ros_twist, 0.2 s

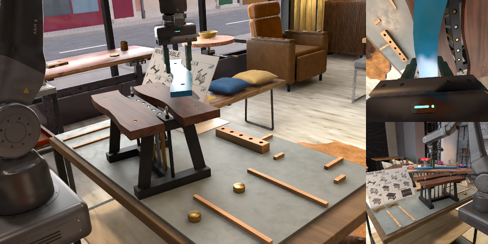R 555 20 305, 1 1 -100, -92 39 0, 51. Base. Camera -71 -845 532, 55 76 -35, 79 -61 -8

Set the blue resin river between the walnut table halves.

twist: {linear: {x: -0.195, y: 0.096, z: -0.031}, angular: {x: -0.01, y: -0.04, z: 1.09}}
gripper: {position: 0.041}
cmd_vel: {linear: {x: 0.000, y: 0.000}, angular: {z: 0.00}}
